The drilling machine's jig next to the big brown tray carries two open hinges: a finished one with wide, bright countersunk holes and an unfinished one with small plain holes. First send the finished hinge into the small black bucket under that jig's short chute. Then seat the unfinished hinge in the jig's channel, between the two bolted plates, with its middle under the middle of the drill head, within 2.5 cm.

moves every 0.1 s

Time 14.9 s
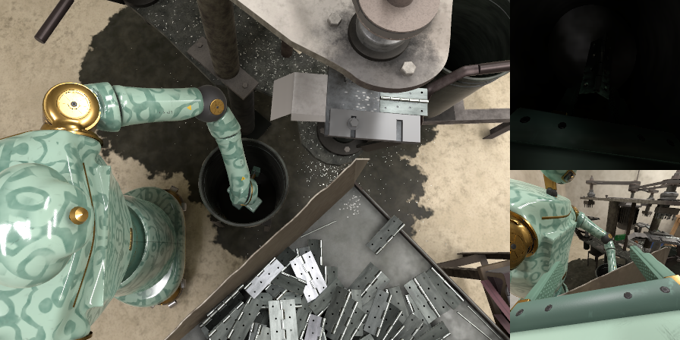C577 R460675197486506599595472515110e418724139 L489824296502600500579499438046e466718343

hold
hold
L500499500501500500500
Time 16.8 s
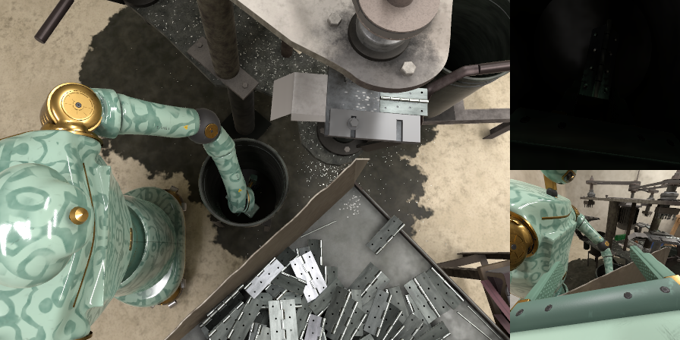C577 R460675197486506599595472515110e418725139 L487839294503600504579500438047e461729332

L499514501
L499511501498500501515
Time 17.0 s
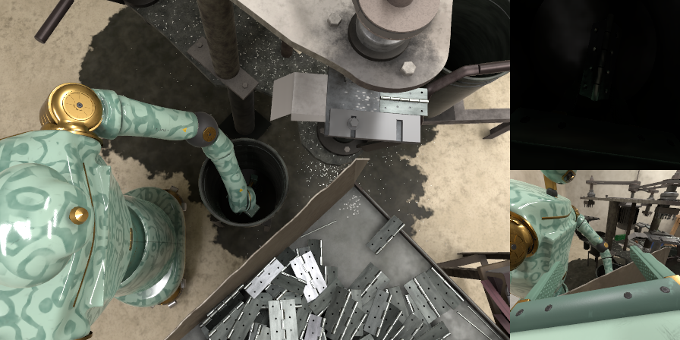C577 R460676197486506599595472515110e418725139 L488842294502600502579500439047e459732330

L499507501
hold
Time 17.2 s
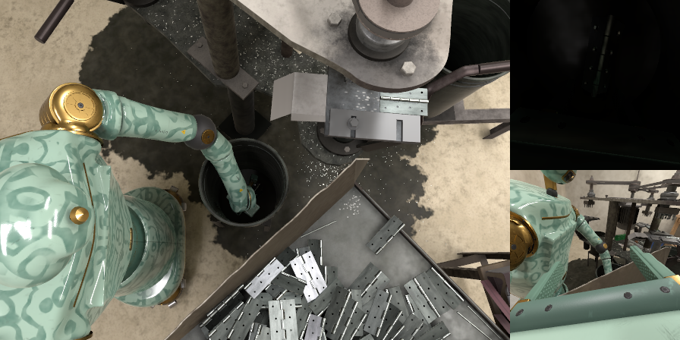C577 R460676197486506599595472515110e418725139 L487844295501600502579500439062e458733329

hold
hold
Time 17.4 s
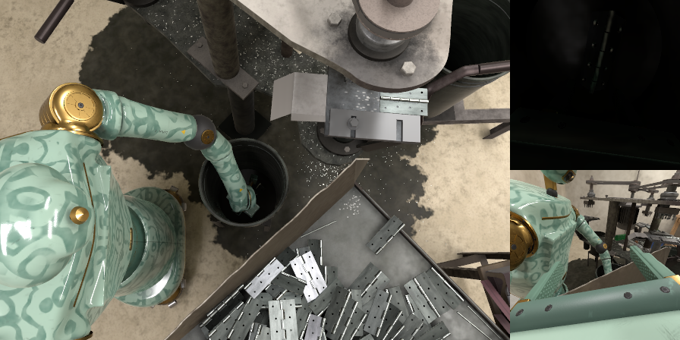C577 R460676197486506599595472515110e418725139 L487844295501600502579500439062e458733329

hold
L501487502501500499500
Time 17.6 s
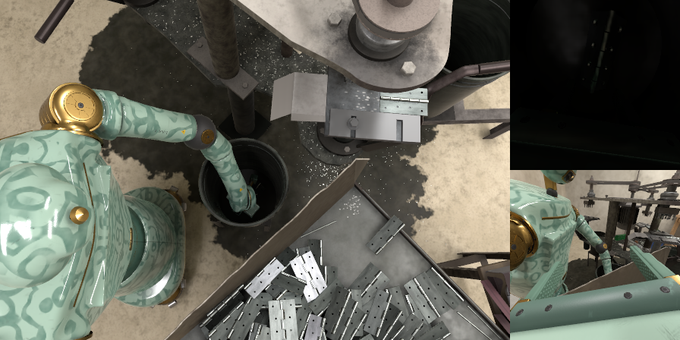C577 R460675197486506599595472515110e418725139 L487844295501600501579500439062e458733329

L503474504502500499500
L504462506502500499500
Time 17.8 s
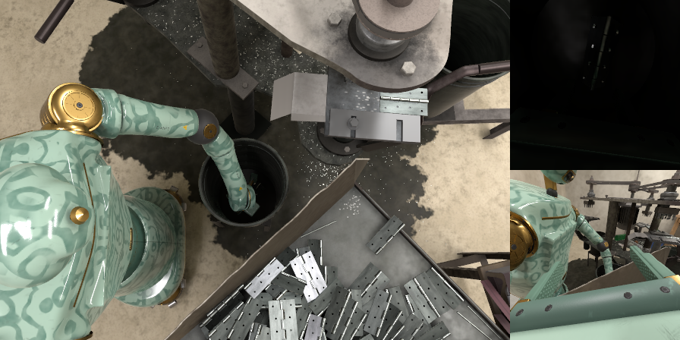C577 R460675197486506599595472515110e418725139 L488839295502600503579500439062e461729333

L504455506501501499500e520467526
L506449508501501499500
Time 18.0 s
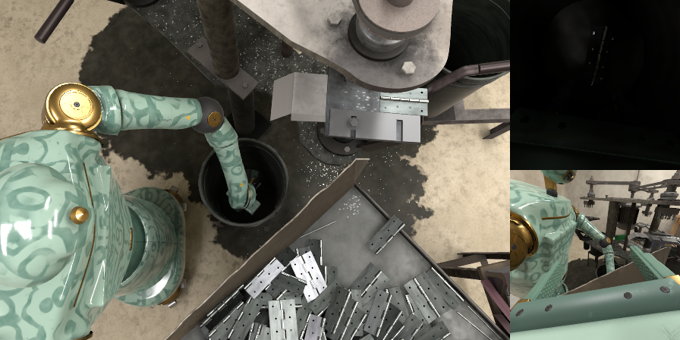C577 R460676197486506599595472515110e418725139 L489830296503600503579500438062e465722339

L506447509502501499500
L507446509503502498500
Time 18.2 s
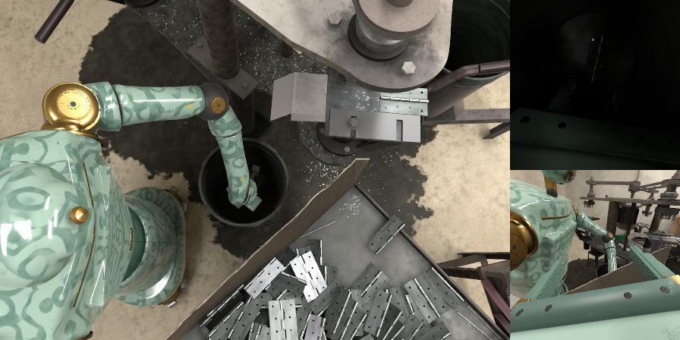C577 R460676197486506599595472515110e418725139 L490818298504600505578499438062e468715345

L508446509504502498496
L510447509505502497500
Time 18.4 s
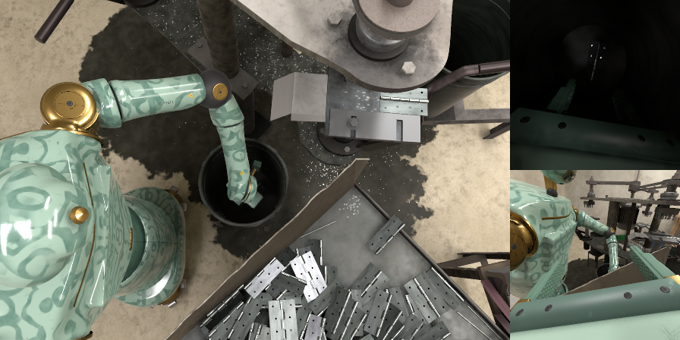C577 R460676197486506599595472515110e418725139 L491807300506600507577500437058e470707350

L512447510505503496496e510460510
L513447510506503496500
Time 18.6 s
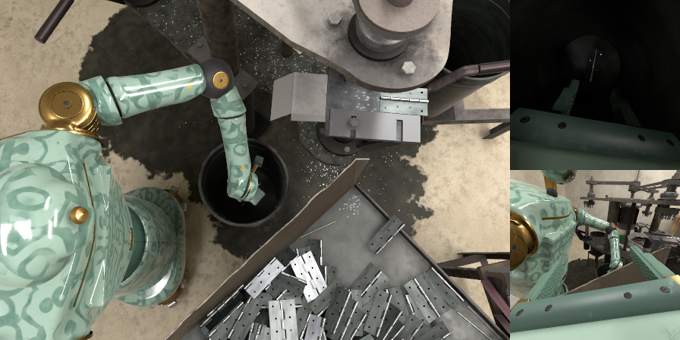C577 R460676197486506599595472515110e418725139 L494796302509599510576499435054e472699352

L515446510507504495496
L516447510508504494500
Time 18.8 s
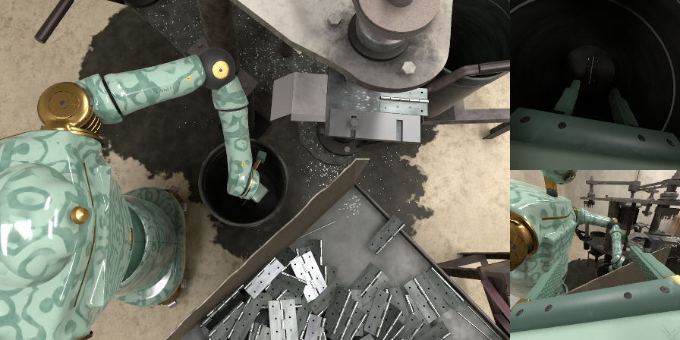C577 R460676197486506599595472515110e418725139 L496787304512598513575500434050e473690354

L518447509508503493496
L519448507508502493500
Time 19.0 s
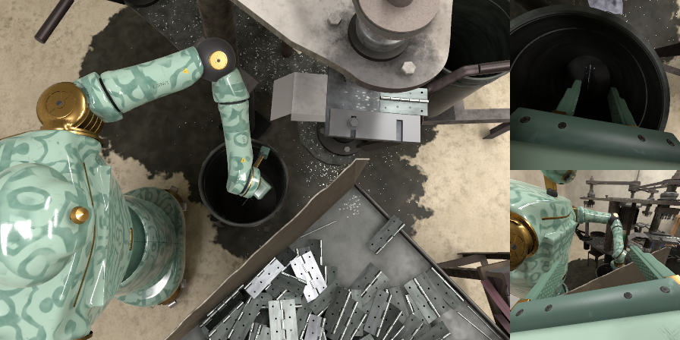C577 R460675197486506599595472515110e418725139 L499776306517597519573500432046e474682354

L520447506509503493496
L521448506509503493500
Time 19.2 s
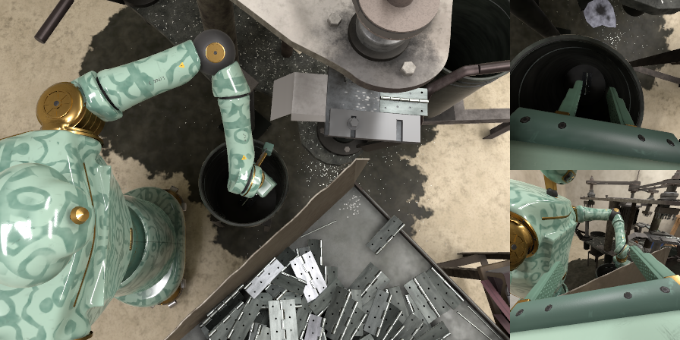C577 R460676197486506599595472515110e418725139 L504762308524594525572501430042e474674354

L522448505509502493496
L522449505508501493500
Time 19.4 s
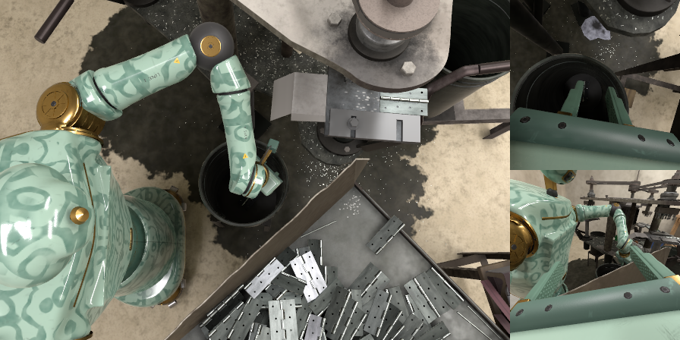C577 R460676197486506599595472515110e418725139 L508751309529591531571502429038e474667353

L524449504508502493496
L525449504508502493500
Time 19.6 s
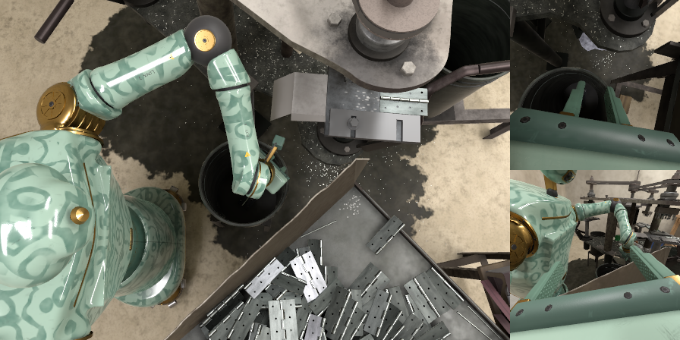C577 R460676197486506599595472515110e418725139 L512743310533588534570502429034e473660351

L526451504508501494496
L528452504508501494500
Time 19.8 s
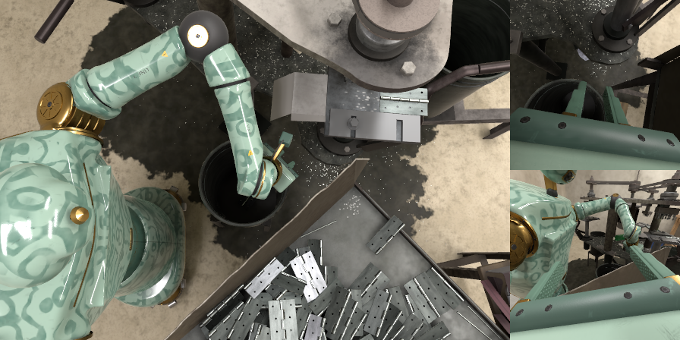C577 R460676197486506599595472515110e418725139 L518730311538583540569503428030e472654349

L530453504508501494496
L533455505509501494500
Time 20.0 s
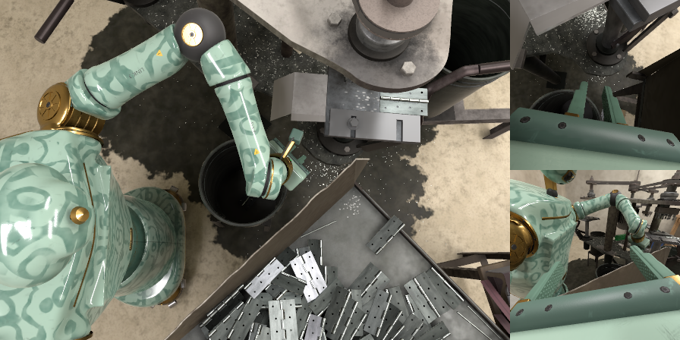C577 R460676197486506599595472515110e418725139 L525719312541579545569505428026e471650347

L537458506509501494496
L541463508510500494500
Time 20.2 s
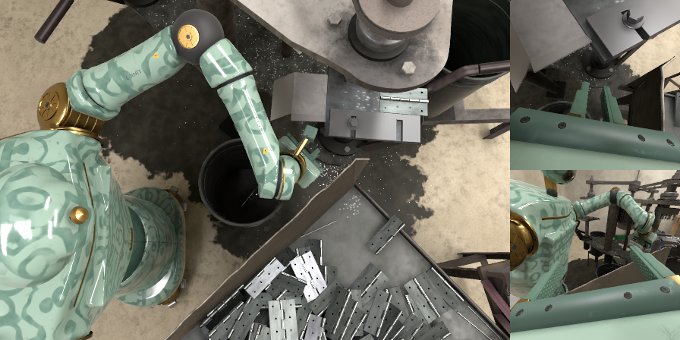C577 R460676197486506599595472515110e418725139 L532710313545574550569507428022e471647344

L544469510511500494496
L548476512511501494500
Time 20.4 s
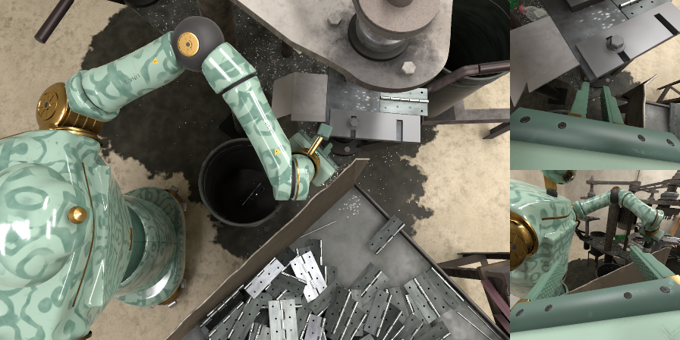C577 R459675197486506599595472516110e418725139 L537706315544572554570510429020e472648340

L503502500500500500500
R503501500 L503502498
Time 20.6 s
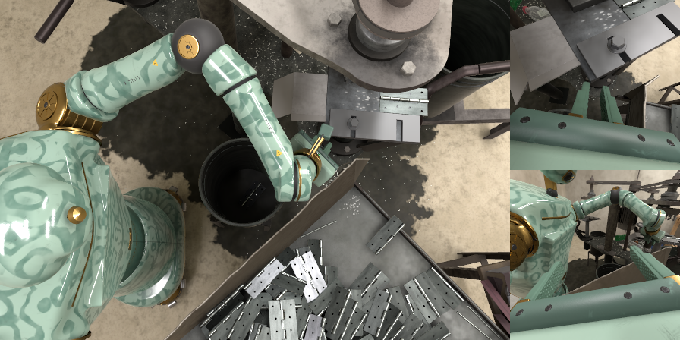C577 R459675197486506599595472515110e418725139 L537706315542572555571511431019e472647340

L504502498
hold
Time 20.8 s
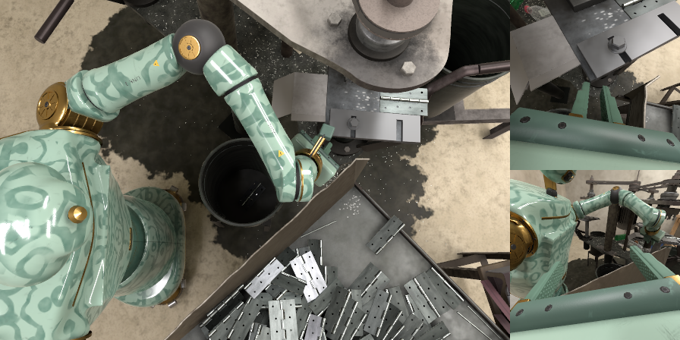C577 R460675197486506599595472515110e418725139 L537706315541573555572512431019e472647340

hold
L504502499
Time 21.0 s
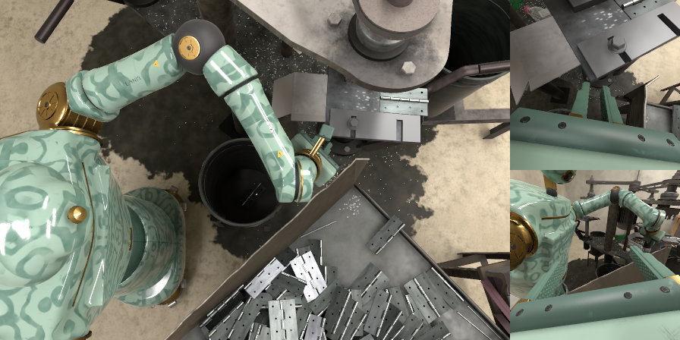C577 R459675197486506599595472515110e418725139 L537706315542572555571512431019e472647340

L503502499
L502502499499502499503
